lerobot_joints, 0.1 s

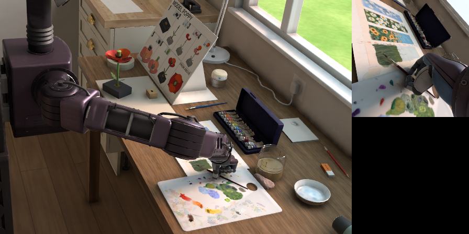R joints 91 44 -123 91 73 -22 24, 552 -147 3, 0 0 -100, 80 60 0, 0, tips 15 31 90, 16 45 91, 5 37 61, -8 34 54, -18 33 49. Torso joints 571. Base. Camera -155 -1288 992, 37 78 -51, 92 -37 10
{"j1.pos": 90.9, "j2.pos": 43.6, "j3.pos": -122.6, "j4.pos": 91.2, "j5.pos": 73.2, "j6.pos": -22.5, "j7.pos": 24.2, "grip.pos": 0, "thumb_x.pos": 14.6, "thumb_y.pos": 30.9, "thumb_z.pos": 89.8, "index_x.pos": 15.9, "index_y.pos": 45.3, "index_z.pos": 90.8, "middle_x.pos": 5.5, "middle_y.pos": 36.6, "middle_z.pos": 60.8, "ring_x.pos": -8.4, "ring_y.pos": 33.7, "ring_z.pos": 54.2, "little_x.pos": -17.6, "little_y.pos": 33.2, "little_z.pos": 48.6, "t1.pos": 570.7, "forward.pos": 0.0, "left.pos": 0.0, "turn_left.pos": 0.0}

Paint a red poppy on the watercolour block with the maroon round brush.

{"j1.pos": 91.0, "j2.pos": 43.6, "j3.pos": -122.7, "j4.pos": 91.1, "j5.pos": 73.7, "j6.pos": -22.5, "j7.pos": 23.8, "grip.pos": 1, "thumb_x.pos": 14.6, "thumb_y.pos": 32.8, "thumb_z.pos": 88.8, "index_x.pos": 16.0, "index_y.pos": 43.7, "index_z.pos": 90.8, "middle_x.pos": 5.5, "middle_y.pos": 36.6, "middle_z.pos": 58.4, "ring_x.pos": -8.5, "ring_y.pos": 33.7, "ring_z.pos": 52.0, "little_x.pos": -17.4, "little_y.pos": 33.2, "little_z.pos": 47.4, "t1.pos": 570.6, "forward.pos": 0.0, "left.pos": -0.1, "turn_left.pos": 0.0}
